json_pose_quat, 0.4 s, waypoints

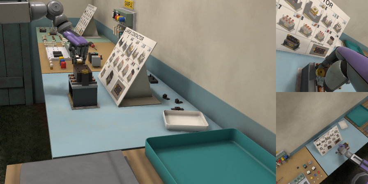R 618 343 154, -3 1 -100, 99 -15 -3, 1, tips 10 32 121, 18 64 123, 7 32 71, -8 28 64, -17 31 57. Base. Camera 958 -906 479, -6 94 -34, 99 8 5
{"arm": {"position": [0.618, 0.343, 0.154], "rotation": [0.013, -0.757, -0.653, 0.010], "gripper": 0.001, "thumb": [0.010, 0.032, 0.121], "index": [0.018, 0.064, 0.123], "middle": [0.007, 0.032, 0.071], "ring": [-0.008, 0.028, 0.064], "little": [-0.017, 0.031, 0.057]}, "base": [0.000, 0.000, 0.000]}

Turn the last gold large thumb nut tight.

{"arm": {"position": [0.618, 0.342, 0.154], "rotation": [0.013, -0.848, -0.530, 0.012], "gripper": 0.000, "thumb": [0.023, 0.065, 0.104], "index": [0.021, 0.033, 0.110], "ring": [-0.008, 0.029, 0.062], "little": [-0.016, 0.030, 0.058]}}
